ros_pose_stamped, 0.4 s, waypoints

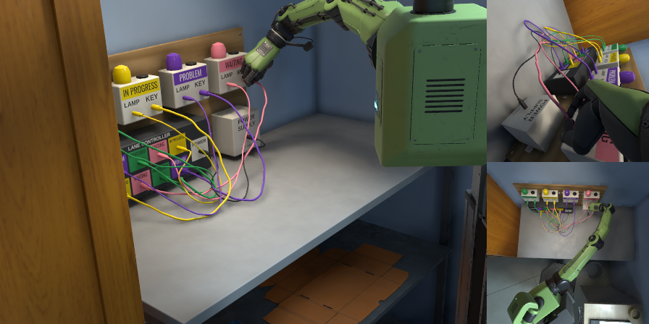R 408 -739 1042, 39 -43 -81, 59 80 -13, 0, tips 18 37 106, 19 54 108, 6 43 67, -10 41 60. Base. Camera 250 973 1455, 11 -93 -36, -99 -9 -6
pose: {position: {x: 0.4084, y: -0.7387, z: 1.0419}, orientation: {x: 0.281, y: 0.910, z: -0.153, w: 0.264}}
gripper: {position: 0.0000}
thumb: {thumb_x: 0.0179, thumb_y: 0.0365, thumb_z: 0.1059}
index: {index_x: 0.0195, index_y: 0.0540, index_z: 0.1077}
middle: {middle_x: 0.0063, middle_y: 0.0434, middle_z: 0.0673}
ring: {ring_x: -0.0103, ring_y: 0.0408, ring_z: 0.0595}
base: {forward: 0.0000, left: 0.0000, turn_left: 0.000}

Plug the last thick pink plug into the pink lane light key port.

pose: {position: {x: 0.4102, y: -0.7417, z: 1.0438}, orientation: {x: 0.277, y: 0.909, z: -0.169, w: 0.260}}
gripper: {position: 0.0005}
thumb: {thumb_x: 0.0176, thumb_y: 0.0377, thumb_z: 0.1060}
index: {index_x: 0.0193, index_y: 0.0515, index_z: 0.1067}
middle: {middle_x: 0.0063, middle_y: 0.0440, middle_z: 0.0679}
ring: {ring_x: -0.0103, ring_y: 0.0413, ring_z: 0.0600}
base: {forward: 0.0002, left: 0.0000, turn_left: 0.000}
